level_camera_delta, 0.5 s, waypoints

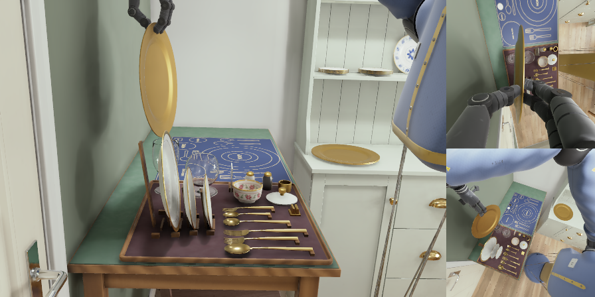R -186 6 1172, 18 98 -4, 97 -18 -18, 0, tips 0 -11 176, 15 9 178, -15 10 178. Base. Camera 510, 1 28 96, 100 -3 0

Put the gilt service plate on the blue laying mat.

R593537667494562485500t500519490i500485493m500485493 B500500500
